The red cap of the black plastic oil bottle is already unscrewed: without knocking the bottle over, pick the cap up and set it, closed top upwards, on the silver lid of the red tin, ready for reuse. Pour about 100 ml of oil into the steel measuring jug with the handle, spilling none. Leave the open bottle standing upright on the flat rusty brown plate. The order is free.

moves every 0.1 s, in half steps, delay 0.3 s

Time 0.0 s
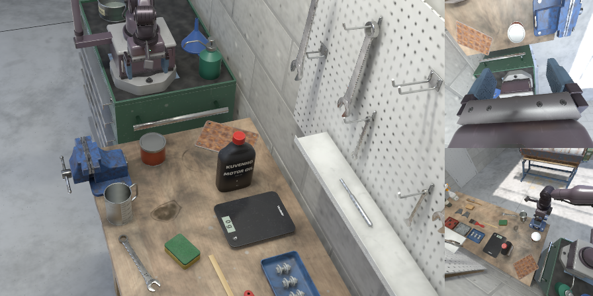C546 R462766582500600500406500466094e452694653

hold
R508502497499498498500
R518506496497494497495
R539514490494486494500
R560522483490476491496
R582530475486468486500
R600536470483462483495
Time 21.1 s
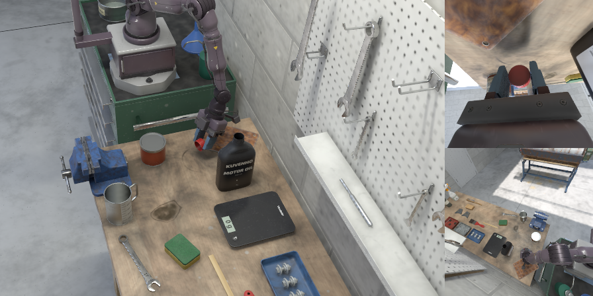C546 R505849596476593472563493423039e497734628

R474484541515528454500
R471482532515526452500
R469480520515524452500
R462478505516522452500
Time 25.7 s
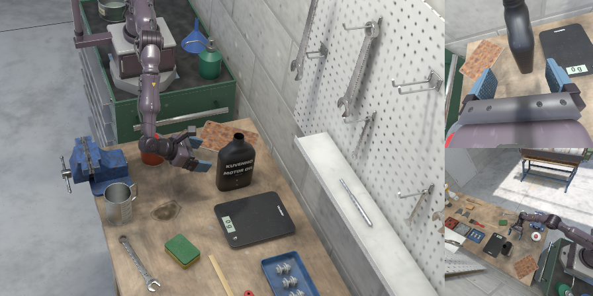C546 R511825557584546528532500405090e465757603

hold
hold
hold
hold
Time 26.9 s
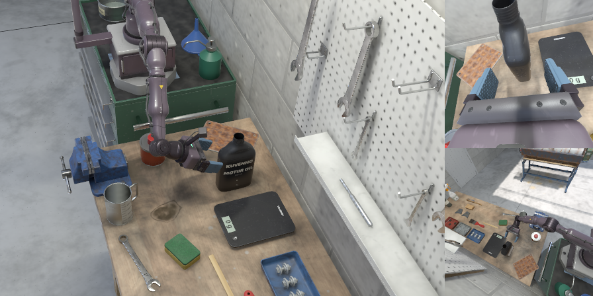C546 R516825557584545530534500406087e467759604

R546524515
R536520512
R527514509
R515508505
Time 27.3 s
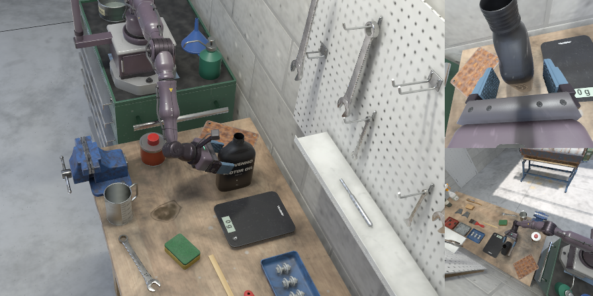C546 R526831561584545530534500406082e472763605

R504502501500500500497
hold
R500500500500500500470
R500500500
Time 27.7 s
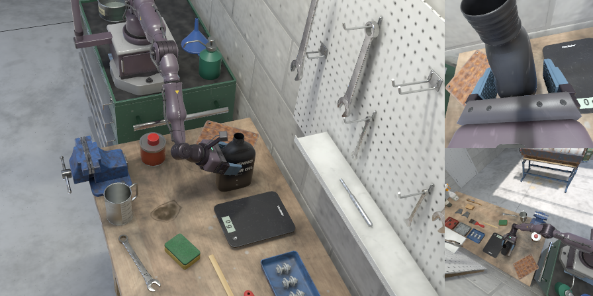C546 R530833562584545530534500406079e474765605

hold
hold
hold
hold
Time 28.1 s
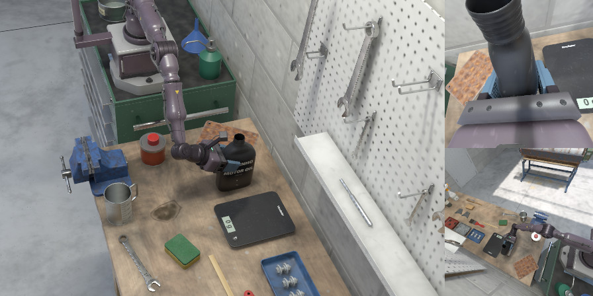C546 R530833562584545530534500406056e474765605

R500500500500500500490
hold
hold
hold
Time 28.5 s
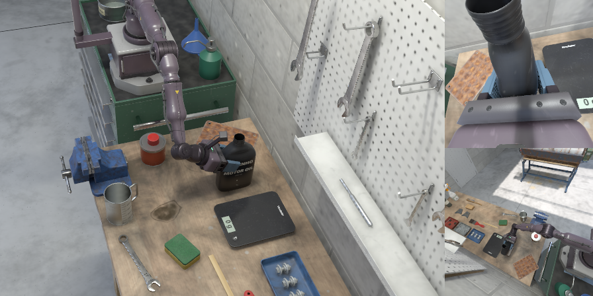C546 R530833562584545530534500406056e474765605

hold
R500488500
R499474498
R499456498
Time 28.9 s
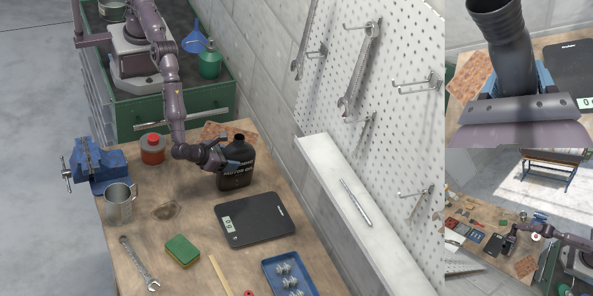C546 R530833562584545530534500406056e474765605

R494446496497502499500
R476448481494504500500
R453458464488508502500
R429468445482514502500
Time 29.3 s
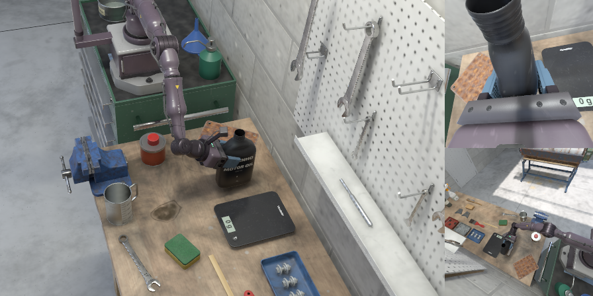C546 R530825562584546529533499406056e474757606

R413474431475518503500
R403478427474520503500
R400480423472520506500
R398482424472520506500
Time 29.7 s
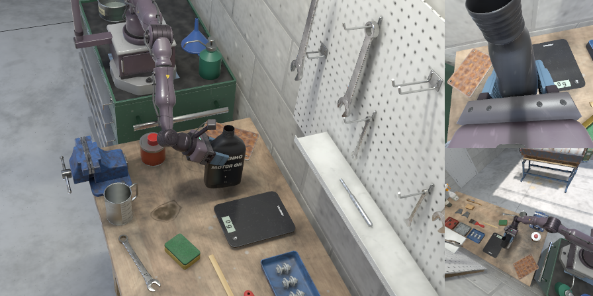C546 R516818551585551514524487404056e467750605

R399484426472522504500
R396488429472522504500
R393494432470522505500
R390498438468522505500
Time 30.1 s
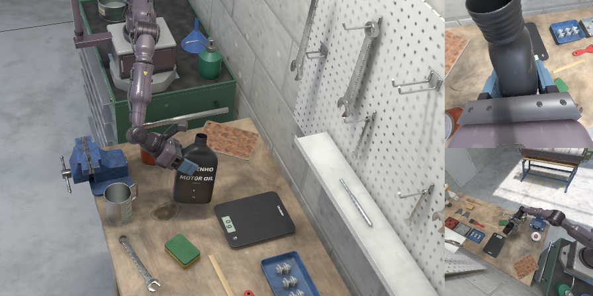C546 R494814535583554490510468406056e457748604

R388504443466524506500
R384512449466526506500
R383518453466526506500e437526502
R383524459466526506500
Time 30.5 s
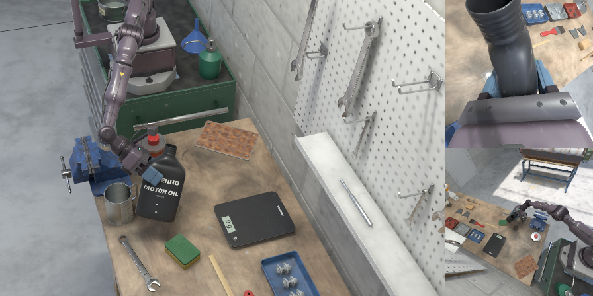C546 R469814521577552463496446416056e446751602

R383526464464526507500
R390528467465524508500
R402526471465520510500
R431524480464514513500
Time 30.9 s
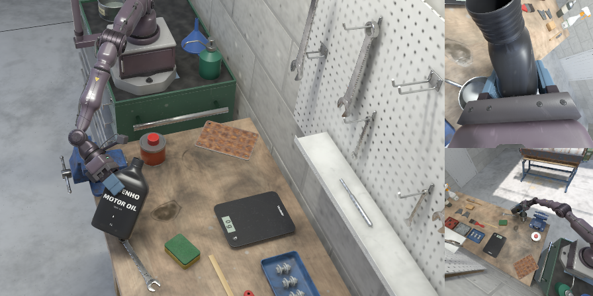C546 R444819512565542437485426434056e433759603

R461522486462510518500
R485520493464504519500
R495516498471500519500
R501510497478500514500
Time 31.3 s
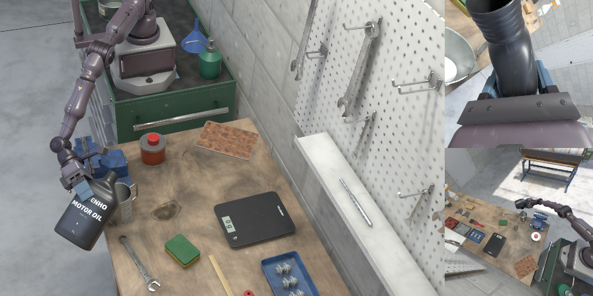C546 R428824507553529420487410458056e425770605

R502506499486500509500
hold
R500498500496500501500
hold
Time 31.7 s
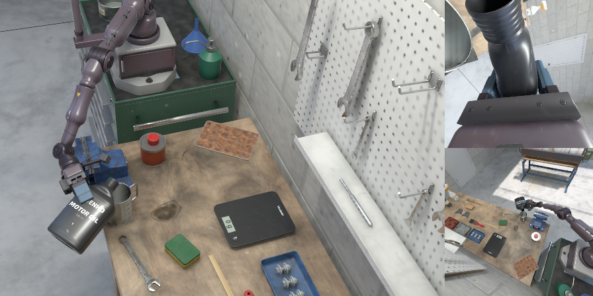C546 R427827507550521416497404473056e425774606

hold
R500502500492498503500
R500504500486498507500
R500500500481500511500
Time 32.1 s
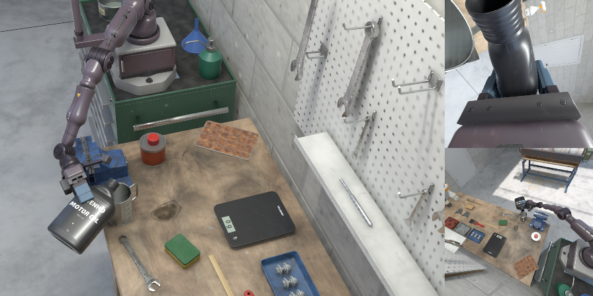C546 R427827507550521416497403474056e425774606

R500490500481500513500
R500486500484500510500
R500484500486500507500
R501488502488500507500
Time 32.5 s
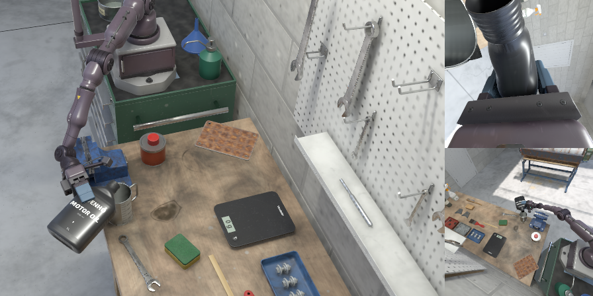C546 R427827507549515414505401485056e424776606

R501490502489500506500
hold
hold
hold
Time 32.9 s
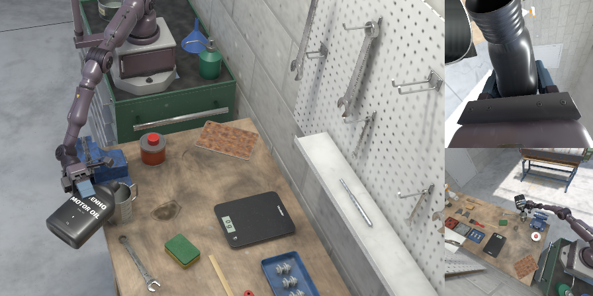C546 R427825507548510413510401494056e424775606

hold
hold
hold
hold
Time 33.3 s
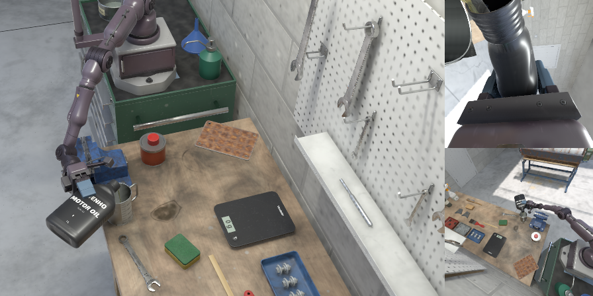C546 R427825507548510413510401494056e424775606

hold
R500494500494500502500
R503492501493500505500
hold
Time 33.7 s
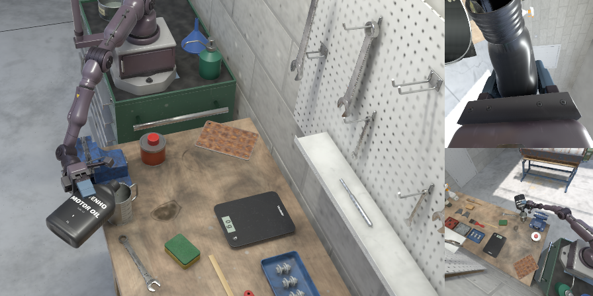C546 R427825507548510413510401494056e424775606

R500496500
hold
hold
hold
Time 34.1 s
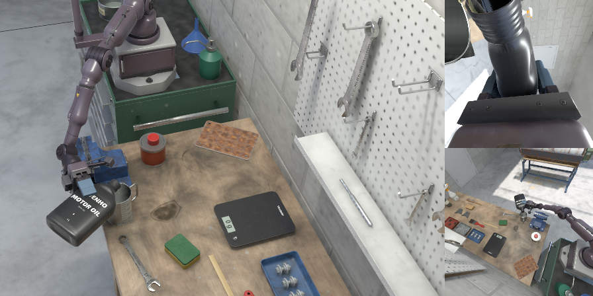C546 R428824507548509413512401497056e424774606

hold
hold
hold
hold
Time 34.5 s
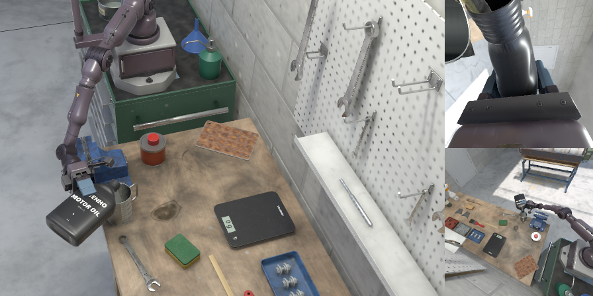C546 R428824507548509413512401497056e424774606

R500498500496500501500
R500496500494500502500
hold
hold
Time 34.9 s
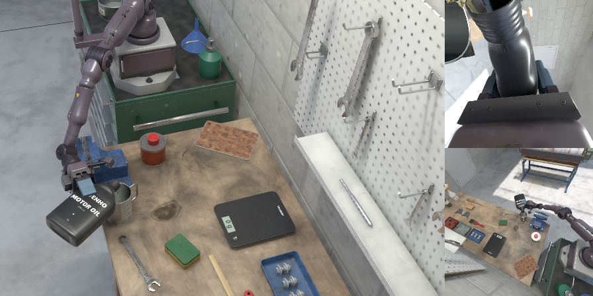C546 R428824507548508413513401497056e424774606

hold
hold
hold
hold
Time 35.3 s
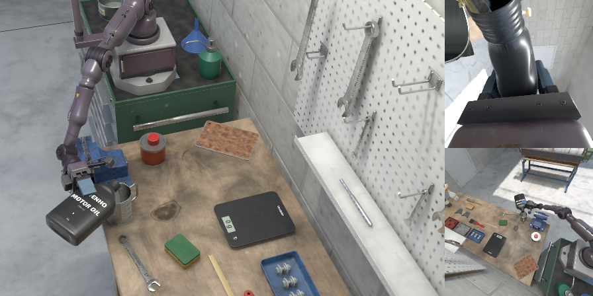C546 R428824507548508413513401499056e424774606

hold
hold
R502496499498500501500
hold
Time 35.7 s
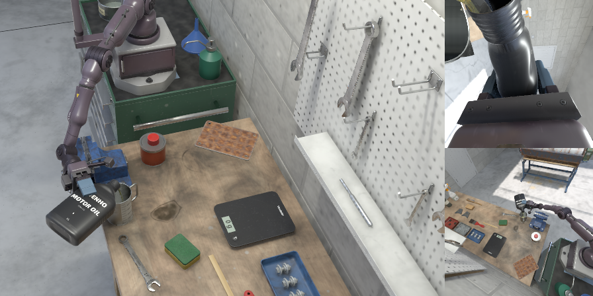C546 R428823507548508413513401499056e424774606

hold
R500498500498500501500
hold
hold
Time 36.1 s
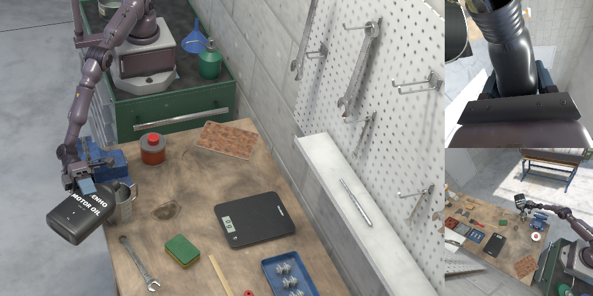C546 R428823507548507413514401499056e424773606

hold
hold
hold
hold
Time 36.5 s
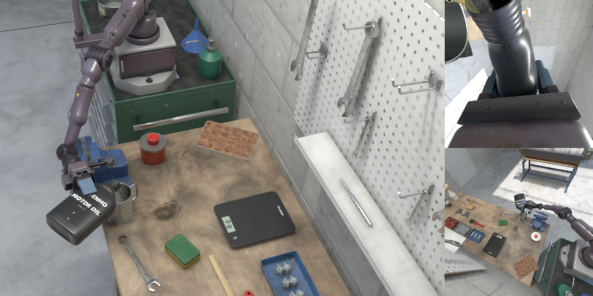C546 R428823507548507413514401499056e424773606

hold
R501498502496500501500
R501496502494500502500
hold
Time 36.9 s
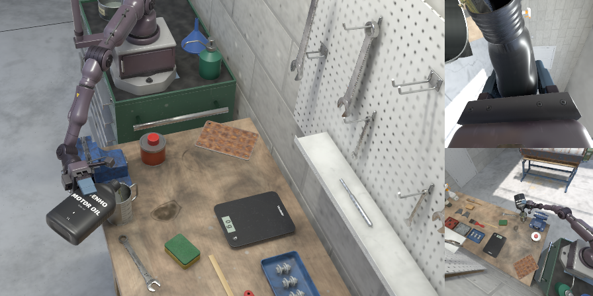C546 R428823507548507413514401499056e424773606

hold
hold
hold
R500498500
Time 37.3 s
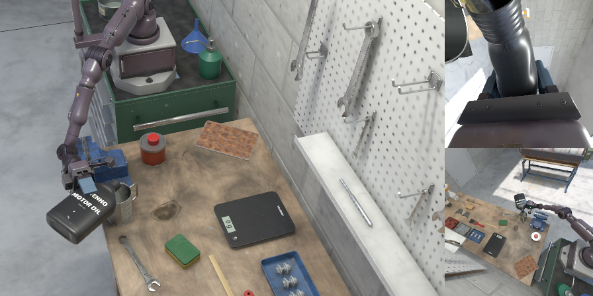C546 R428823507548506412515401501056e424773606

hold
hold
hold
hold
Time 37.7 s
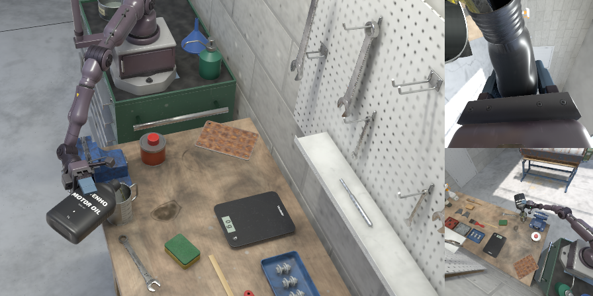C546 R428823507548506412515401501056e424773606

hold
hold
hold
hold
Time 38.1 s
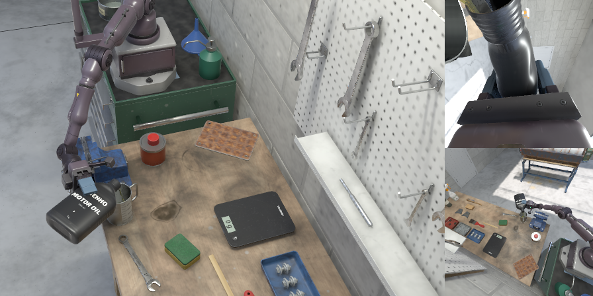C546 R428823507548506412515401501056e424773606

hold
hold
hold
hold
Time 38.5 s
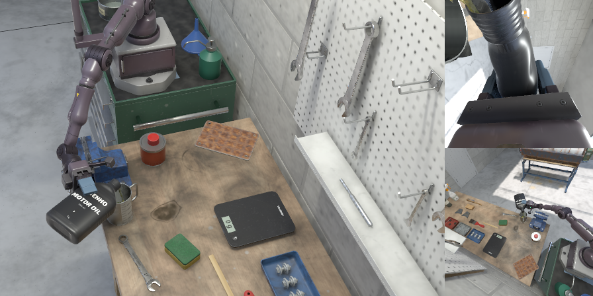C546 R428823507548506412515401501056e424773606

hold
hold
hold
hold
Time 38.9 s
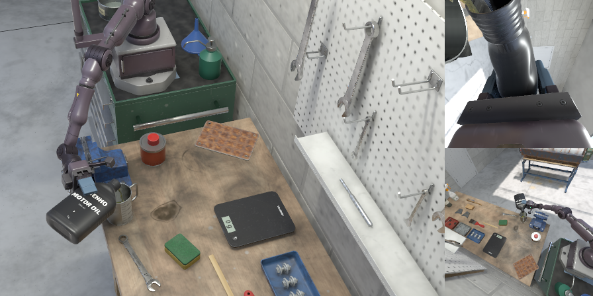C546 R428823507548506412515401501056e424773606

hold
R500502500501500497500
R497514497514500491500
R496524495525500482500
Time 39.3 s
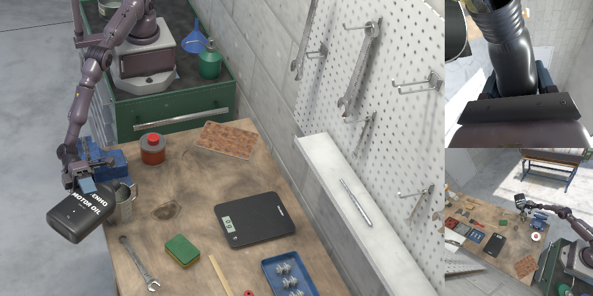C546 R428823507548506412515401501056e424773606

R499522496530500478500
R499512498532500478500
R498496501534500477500
R501482502535500474500
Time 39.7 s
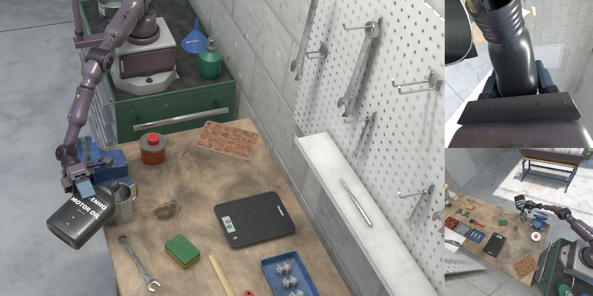C546 R428827507549515414504401485056e424776606

R506474504535500474500
R516474509536498476500
R538466522534494481500
R562458535529490485500
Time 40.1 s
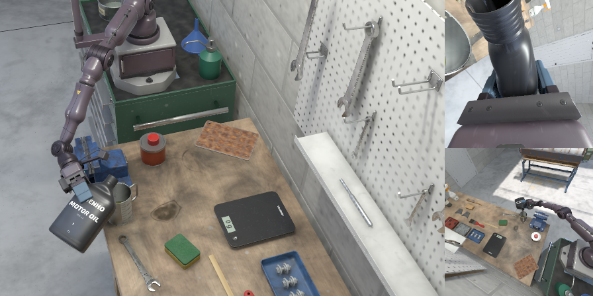C546 R428824507553529420486410459056e425770605

R585448548526486490500e535396502
R600444558525484493500
R607442561525482493500
R608444563526482490500
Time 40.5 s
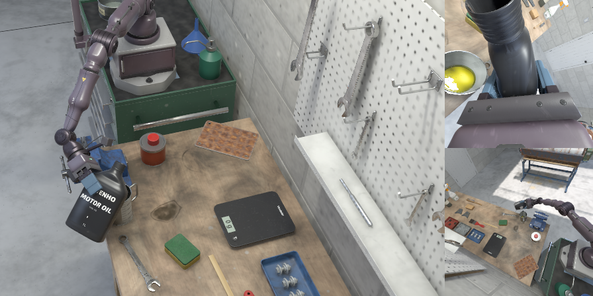C546 R440816514562541433480425437056e431752604

R605448568526482490500
R606456575525482493500
R605468583525480493500
R601480591524480491500
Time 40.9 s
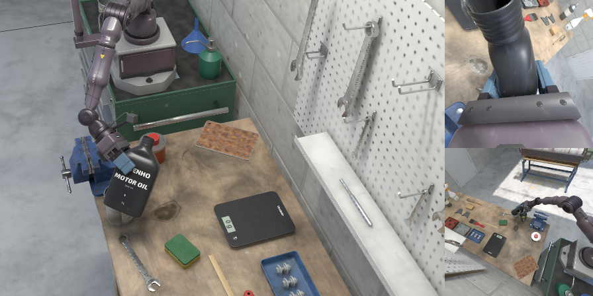C546 R463804528572549450485441421056e442732609

R593494598524482491500
R589506604525484493500
R582520609523484492500
R574530611521486493500
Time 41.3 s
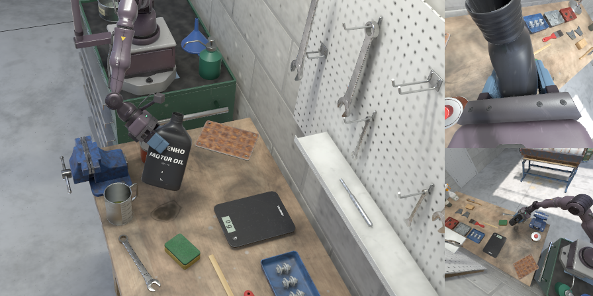C546 R484799548580553470494458409056e451721615

R571536613519486493500
R569538613519486495500
R568536612521486494500
R568536612521486494500
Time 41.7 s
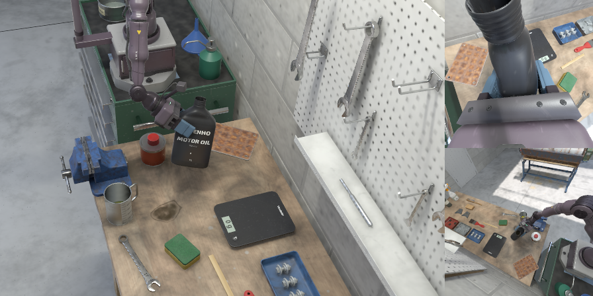C546 R500805571584552487502474404056e456717619

R565538610519486495500
R563538609519486495500
R556540597517488494500
R546544579515492495500
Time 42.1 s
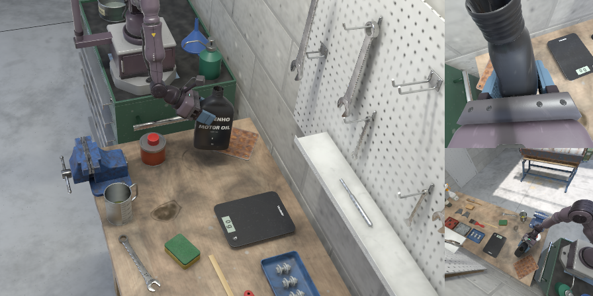C546 R515814596587550504511489401056e463719618

R528548549509494497500
R513550523
R502542506
R498530501
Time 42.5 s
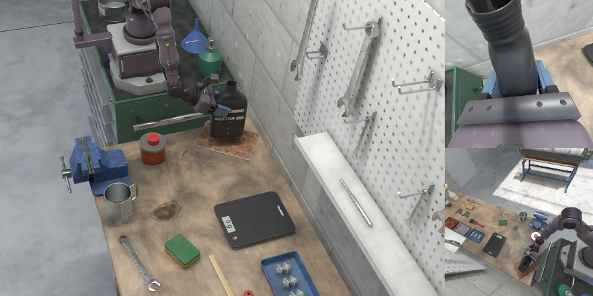C546 R525823613588545515517499402056e469728614

R498520501
R499514498
hold
R500502500502500499500
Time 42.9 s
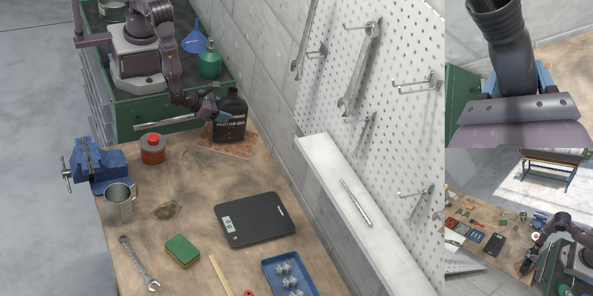C546 R525831614588545515518499402056e470735611

hold
hold
R500500500503500501529
hold
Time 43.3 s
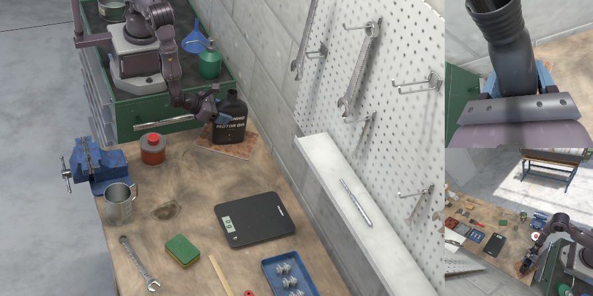C546 R526832614588545516518499402056e470736610

R500500500500500500500
hold
R498500501
R491496499
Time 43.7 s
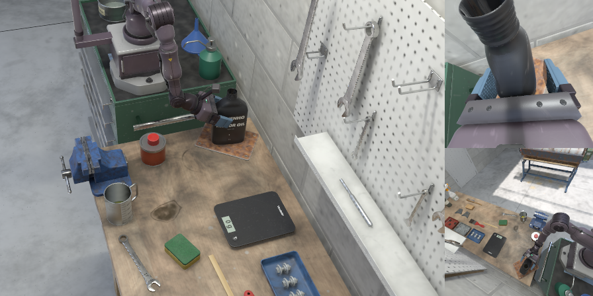C546 R526832614588545516518500402085e471736611

R482490496500500500505
R466482493
R450472491500500500509
R438460488
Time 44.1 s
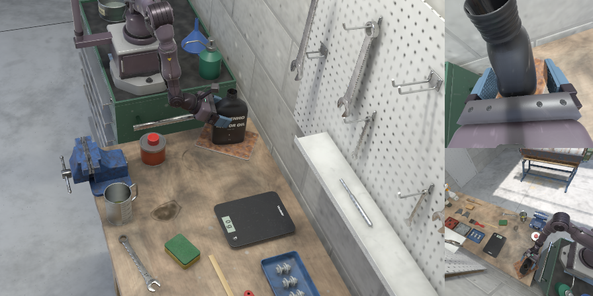C546 R524831613588545516518500402085e469735611

R434450488
R443446489
R457450492
R473464495
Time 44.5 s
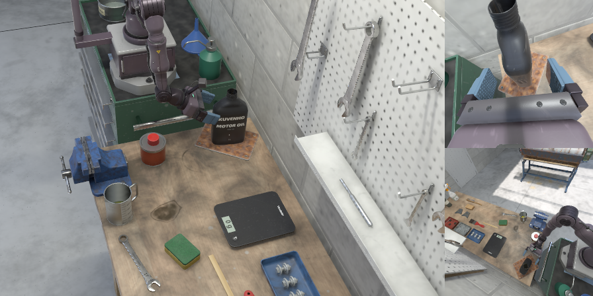C546 R511822611588545516517500402094e462726613

R487478498
R496490499
hold
hold
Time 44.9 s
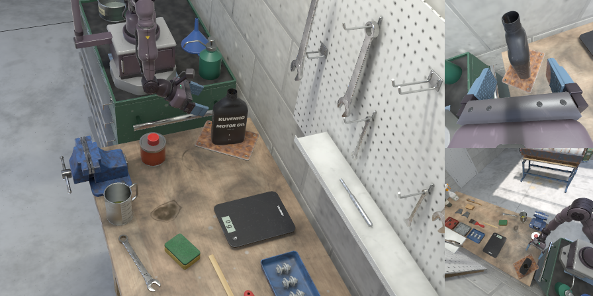C546 R504814610588545516518500402094e458719618

R500500500
hold
hold
hold
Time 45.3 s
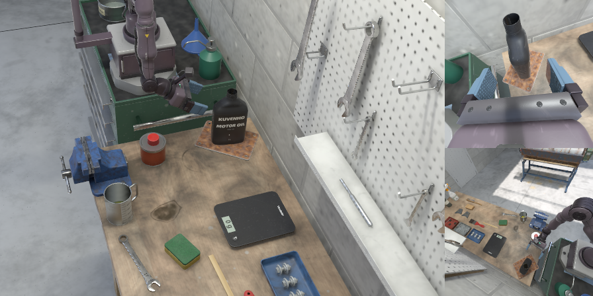C546 R504814610588545516518500402094e458718618

hold
hold
hold
hold
